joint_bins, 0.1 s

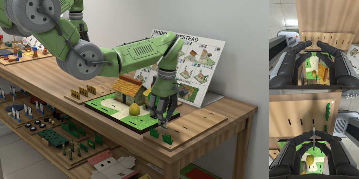R joints 8 -15 41 68 45 -116 -148, 455 -222 63, 2 10 -99, -100 0 -2, 0, tips 19 -6 146, 18 8 146, -18 7 146, -18 -8 145. L joints 15 -13 58 67 122 145 -73, 472 301 187, 0 0 -100, 100 0 0, 12, tips 18 14 147, 18 -14 147, -18 -14 147, -18 14 147. Torso joints 844. Base. Camera -289 -874 535, 64 68 -35, 73 -69 0

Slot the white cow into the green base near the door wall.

117 122 131 133 128 130 138 0 128 128 128 128 128 128 128 128 128 128 128 128 128 128 128 128 128 128 128 24 128 128 128 128 128 128 128 128 128 128 128 128 128 128 128 128
